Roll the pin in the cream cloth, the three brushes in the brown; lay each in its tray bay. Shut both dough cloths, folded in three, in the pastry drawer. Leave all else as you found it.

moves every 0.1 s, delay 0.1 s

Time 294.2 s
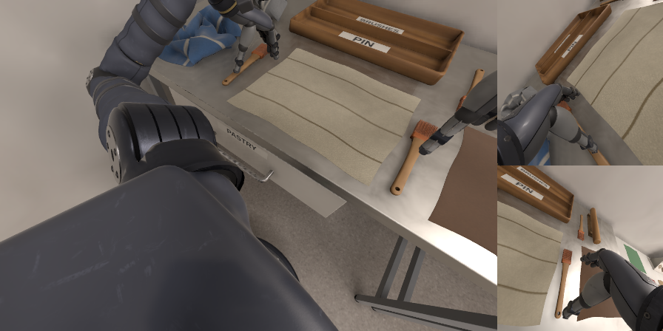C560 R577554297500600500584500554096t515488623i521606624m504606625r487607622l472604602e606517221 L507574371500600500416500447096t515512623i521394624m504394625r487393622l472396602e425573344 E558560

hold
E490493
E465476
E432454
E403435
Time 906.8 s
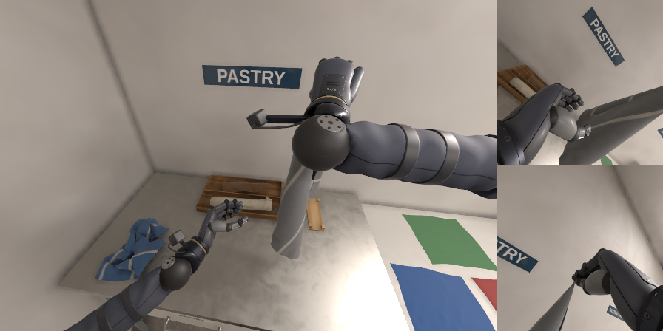C537 R544530358537542583516409539000t513548623i523551626m504549625r487547622l473549609e602541294 L497613343594500534534500406040t515480624i521425625m504426625r488425621l473423609e400623253 E509537

R509502502507511497500 L513500497
R508501502505511498500 L511500497500501500500
R503499502502510498500e486526512 L509499498
R505500502501511498500e484555515 L509499498
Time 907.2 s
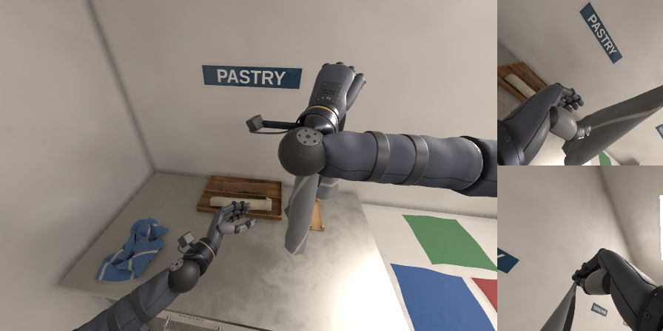C537 R548530359552532579518405527000t513548623i523551626m504549625r487547622l473549609e599541296 L503613342595500532532500405040t515480624i521425625m504426625r488425621l473423609e403625254 E509537

R509502503501514499500e481555512 L510500497
R510501503501515499500e478544509 L511499497
R509500502501515498500e477533507 L512499497
R508501502502514498500e479525505 L511499497
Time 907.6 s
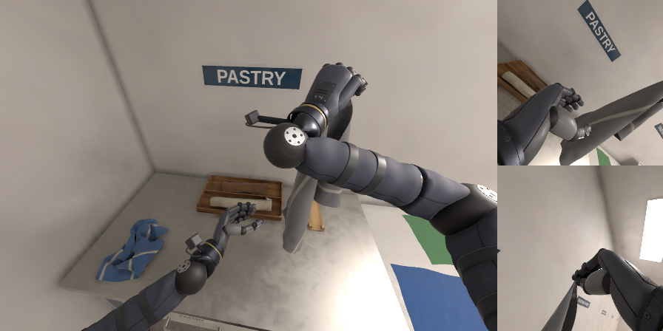C537 R552531359567531568521405523000t513548622i523551626m504549625r487547622l473549609e590562301 L507613340595500532532500405040t515480624i521425625m504426625r488425621l473423609e406626255 E509537

R507500503502514498500e480519504 L510498497
R506500503501514498500e482516503 L510498497
R506501503501514498500e482512503 L510498498
R506501503502514498500e482509503 L510498498
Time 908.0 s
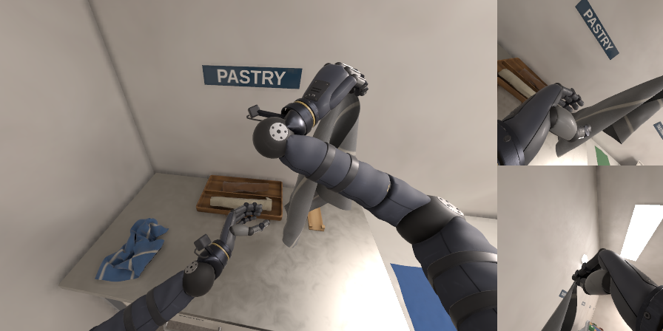C537 R556531360581528552523404516000t513548622i523551626m504549625r487547622l473549609e581571303 L512612340595500532532500405040t515480624i521425625m504426625r488425621l473423609e410628257 E509537

R506500504502514498500e481507503 L509498497
R505500504501514498500e482506502 L508497498
R504500504501514498500e482504502 L508497498
R504500503501513498500e484503502 L507498498
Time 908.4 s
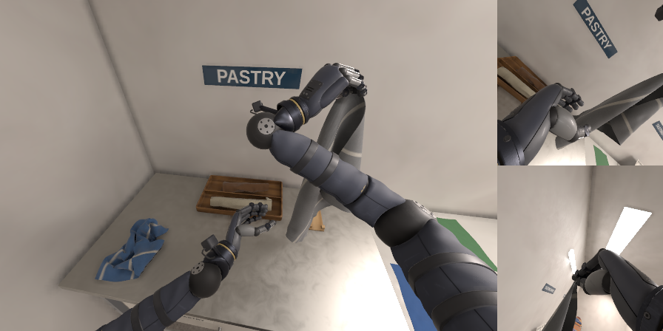C537 R559531361591525534523403510000t513548622i523551626m504549625r487547622l473549609e573575304 L516612339595500532532500405040t515480624i521425625m504426625r488425621l473423609e413630258 E509537

R503500503501510498500e486502502 L505499498
R502500502501507499500 L503499499
L502499500
hold
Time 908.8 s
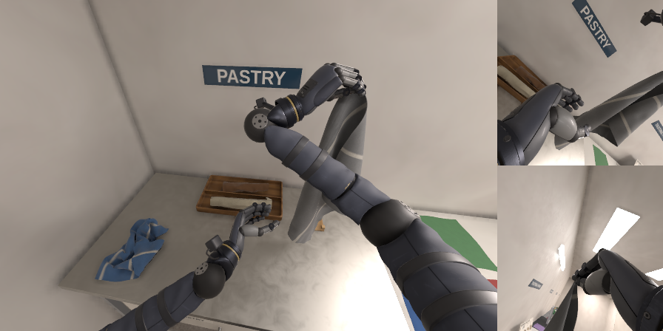C537 R560531362595522521522403505000t513548622i523551626m504549625r487547622l473549609e567576305 L518611338595500532532500405040t515480624i521425625m504426625r488425621l473423609e415630259 E509537

hold
hold
hold
hold
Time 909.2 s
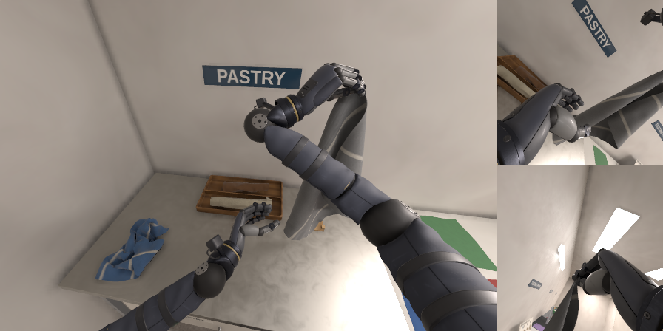C537 R560531362595522521522403505000t513548622i523551626m504549625r487547622l473549609e567575305 L518611338595500532532500405040t515480624i521425625m504426625r488425621l473423609e415630259 E509537

hold
hold
hold
hold
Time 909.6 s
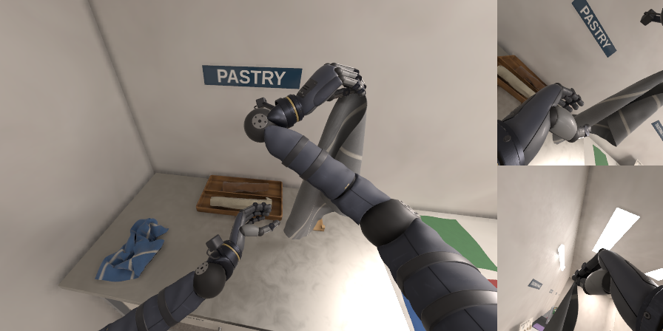C537 R560531362595522521522403505000t513548622i523551626m504549625r487547622l473549609e567575305 L518611338595500532532500405040t515480624i521425625m504426625r488425621l473423609e415630259 E509537

E499501
R500500500 E486503
E464508
E445511
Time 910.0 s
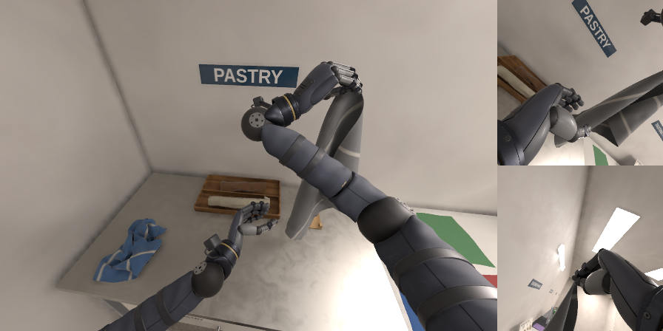C538 R556531364594522524522403506000t513548622i523551626m504549625r487547622l473549609e565575307 L515611339594500535535500406040t515480624i521425625m504426625r488425621l473423609e414630257 E507538

E445511
hold
hold
hold
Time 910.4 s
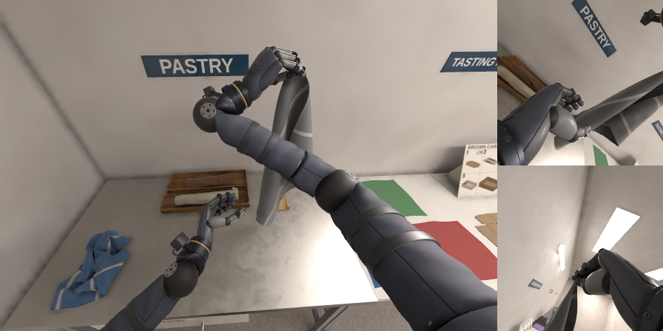C540 R527530372587522543520403510000t513548622i523551626m504549625r487547622l473549609e548574319 L492610339585500553553500415040t515480624i521425625m504426625r488425621l473423609e410629238 E495540

hold
hold
hold
hold
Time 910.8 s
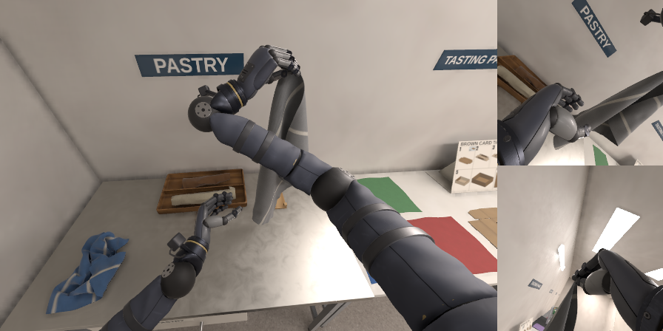C540 R526530372587522544520403510000t513548622i523551626m504549625r487547622l473549609e547574319 L491610339584500554554500416040t515480624i521425625m504426625r488425621l473423609e410629237 E494540

hold
hold
hold
hold
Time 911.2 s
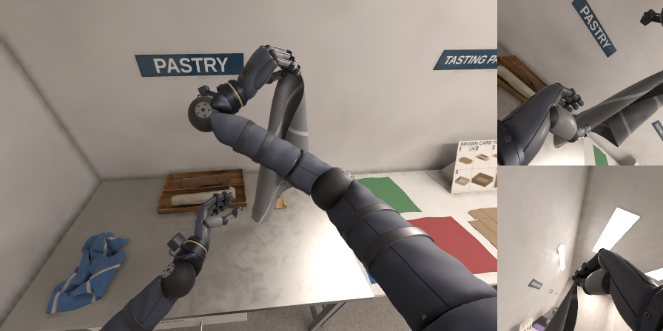C540 R526530372587522544520403510000t513548622i523551626m504549625r487547622l473549609e547574319 L491610339584500554554500416040t515480624i521425625m504426625r488425621l473423609e410629237 E494540

hold
hold
hold
hold
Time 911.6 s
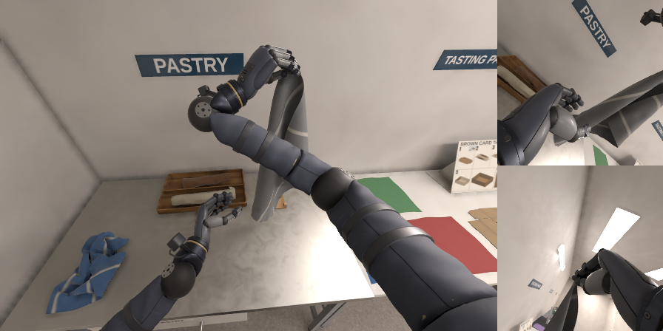C540 R526530372587522544520403510000t513548622i523551626m504549625r487547622l473549609e547574319 L491610339584500554554500416040t515480624i521425625m504426625r488425621l473423609e410629237 E494540

hold
hold
hold
hold
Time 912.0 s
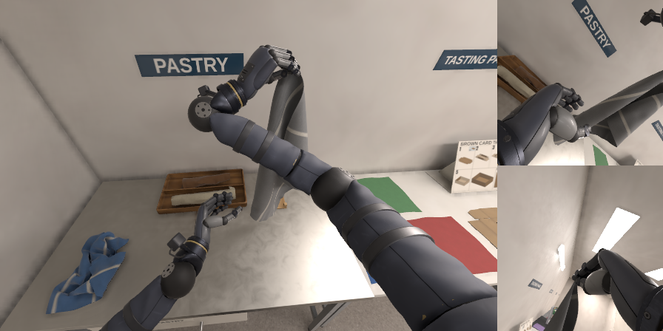C540 R526530372587522544520403510000t513548622i523551626m504549625r487547622l473549609e547574319 L491610339584500554554500416040t515480624i521425625m504426625r488425621l473423609e410629237 E494540

hold
hold
hold
hold
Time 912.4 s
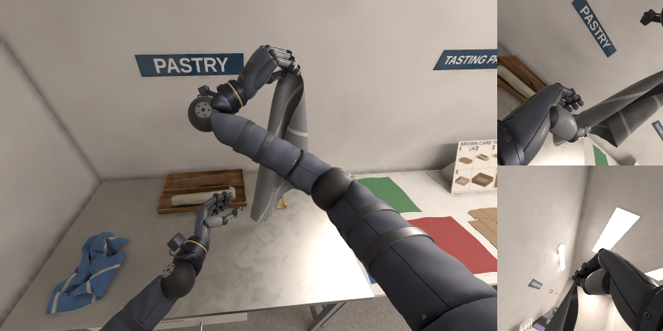C540 R526530372587522544520403510000t513548622i523551626m504549625r487547622l473549609e547574319 L491610339584500554554500416040t515480624i521425625m504426625r488425621l473423609e410629237 E494540

hold
hold
hold
hold
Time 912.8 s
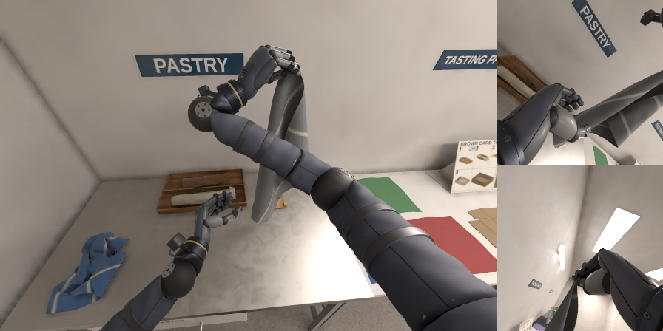C540 R526530372587522544520403510000t513548622i523551626m504549625r487547622l473549609e547574319 L491610339584500554554500416040t515480624i521425625m504426625r488425621l473423609e410629237 E494540

hold
hold
hold
hold
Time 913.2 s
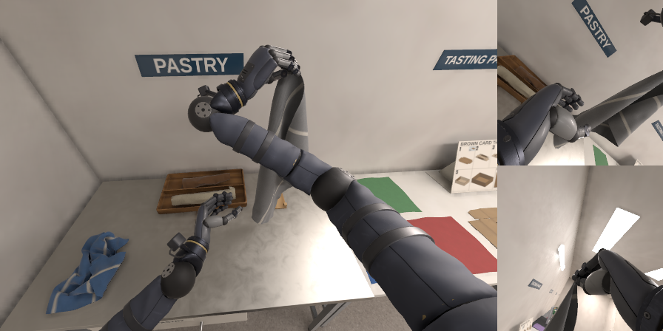C540 R526530372587522544520403510000t513548622i523551626m504549625r487547622l473549609e547574319 L491610339584500554554500416040t515480624i521425625m504426625r488425621l473423609e410629237 E494540

hold
hold
hold
R500498499e498502499 L500500498502499501500t500503500i500498500m500498500r500498500l500498500
R500495499e497502499 L501500496505497503500
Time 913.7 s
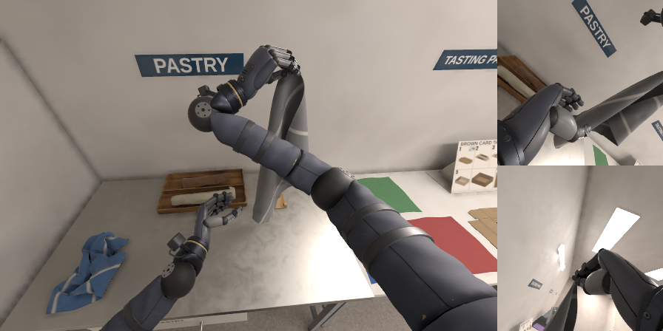C540 R526530372587522544520403510000t513548622i523551626m504549625r487547622l473549609e547574319 L491610339584500554554501416040t515480624i521425625m504425625r488425621l473423609e410629237 E494540

R501492498e496502499 L502499494509496505500m500498500l500498500
R501491497e496502499 L503499493511495506500e528512476
R500491496501500499500e496502499 L504499493511495506500
R501491496e497502499 L505499493511495506500
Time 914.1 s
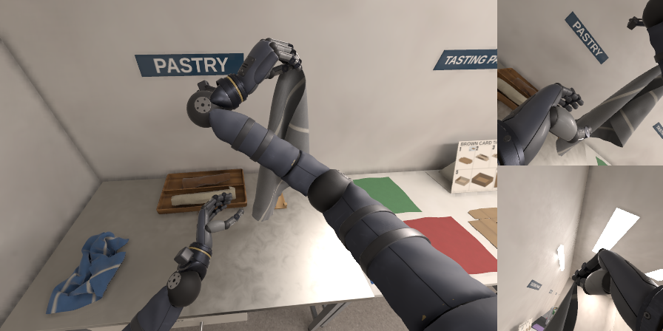C540 R526526372587522544520402510000t513548622i523551626m504549625r487547622l473549609e545575319 L492610337580498560559516421045t515483624i521424625m504423625r487423621l473421609e418633230 E494540

R501490498 L505498494512494506500
R500490498 L505499495511494506500e528505484
R501491497 L506499495511495507500e506501499
R500491497500500499500 L506497496512495507500e493499509
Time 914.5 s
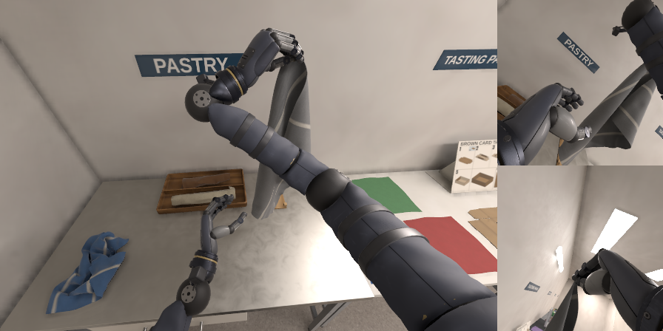C540 R526522370587521544519402509000t513548622i523551626m504549625r487547622l473549609e544575319 L493609335575495566563534430045t515483624i521424625m504423625r487423621l473421609e431636221 E494540

R499491498 L506497496512495506500
R499491498 L507497496512495506500
R500491497501500500500 L508497496512495506500
R501491497 L508496497512495506500
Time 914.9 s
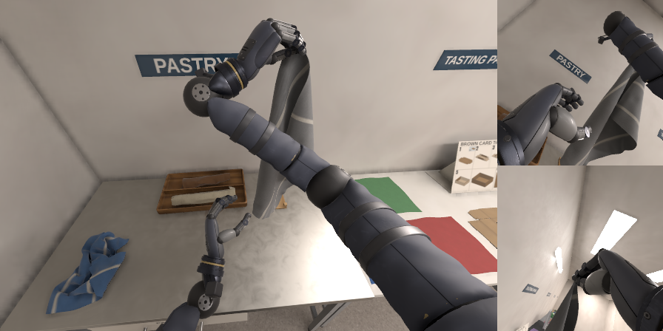C540 R526518369587520544518402509000t513548622i523551626m504549625r487547622l473549609e544573319 L497608333571490570564552443045t515483624i521424625m504423625r487423621l473421609e429636225 E494540

R502491497 L508496497511495506500
R501491497500500499500 L508497498511495507500
R500491497 L508497499512494507500
R500491497 L508496499512494506500
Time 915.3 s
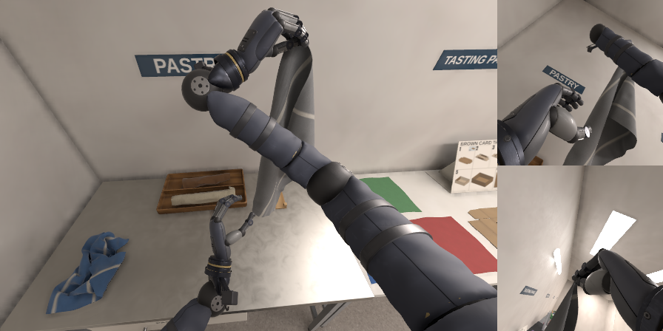C540 R526514368587520544517402509000t513548622i523551626m504549625r487547622l473549609e544571320 L500606332566484573562567459045t515483624i521423625m504423625r487423621l473421609e428636231 E494540

R500492497 L508496500511495506500
R500492496 L509496500511495506500
R500492496501500499500 L509496501511495506500e502499519
R500491497 L510495501511495506500e502498520
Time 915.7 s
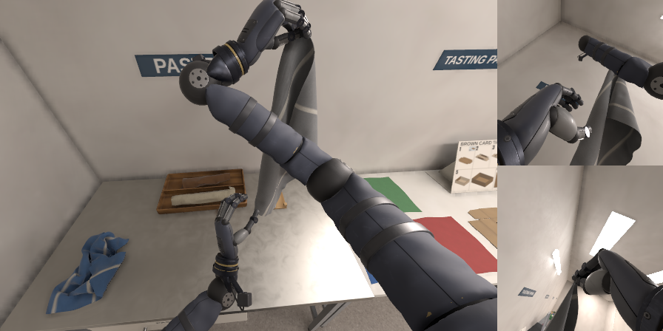C540 R526511367587519545517402509000t513548622i523551626m504549625r487547622l473549609e544569320 L503604332562477575558578477045t515483624i521423625m504423625r487423621l473421609e431636236 E494540

R501492497 L511494501512495507500
R501492497 L512493501511495507500
R501492497 L513493501511495506500
R500492496 L514492501511495506500
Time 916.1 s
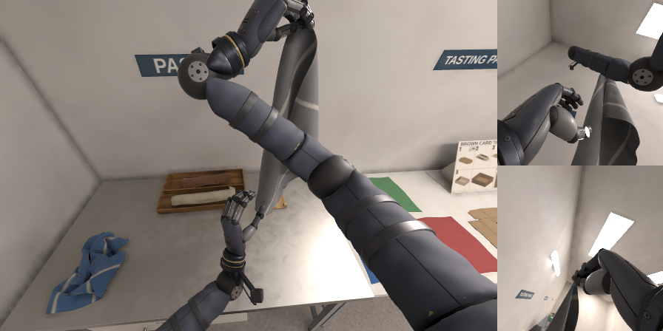C540 R527507366588518545517402508000t513548622i523551626m504549625r487547622l473549609e544567320 L508601333558470576550586496045t515483624i521423625m504423625r487423621l473421609e433635244 E494540

R500492496 L514492502512495506500
R500492497 L514491502512495506500
R500492497 L515491503511495507500
R500492496500500499500 L516491503511495507500
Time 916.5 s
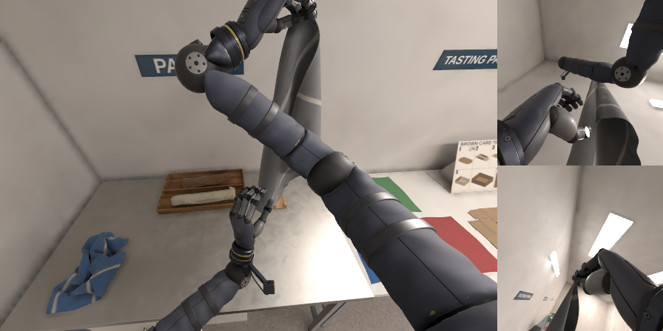C540 R527504364588518545517402508000t513548622i523551626m504549625r487547622l473549609e543565320 L514597334555462574542590515045t515483624i521423625m504423625r487423621l473421609e438634251 E494540

R500492496 L516490503511495506500
R501493496 L516490503511495506500
R501494497 L513492503509496505500
R500495498 L509494502506497504500
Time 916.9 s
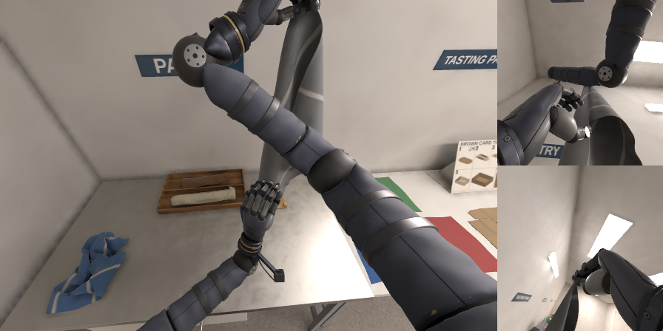C540 R527501363588518545516402508000t513548622i523551626m504549625r487547622l473549609e543563321 L521593335554455571531589533045t515483624i521423625m504423625r487423621l473421609e442632258 E494540

L504497501503498502500
hold
hold
hold
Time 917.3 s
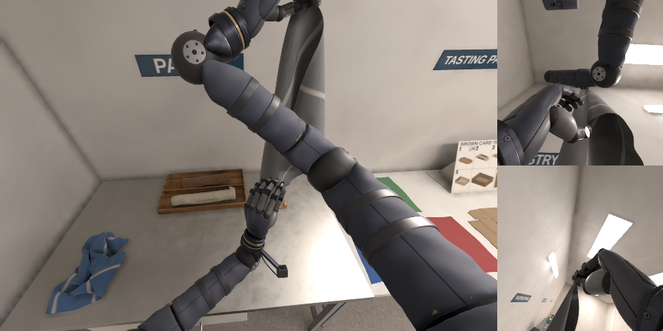C540 R527500362588518545516402508000t513548622i523551626m504549625r487547622l473549609e543562321 L523591335553453571528588538045t515483624i521423625m504423625r487423621l473421609e444631261 E494540

hold
hold
hold
hold
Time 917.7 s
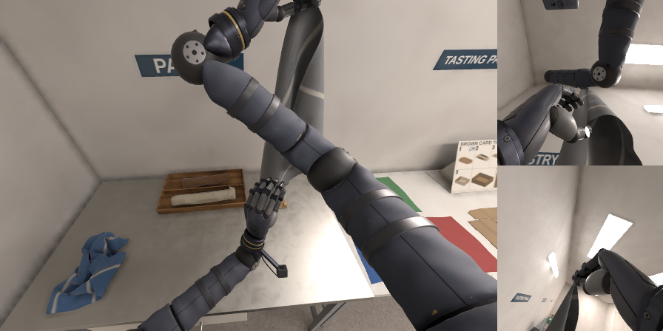C540 R527500362588518545516402508000t513548622i523551626m504549625r487547622l473549609e543562321 L523591335553453571528588537045t515483624i521423625m504423625r487423621l473421609e444631261 E494540

L500499499
hold
hold
hold
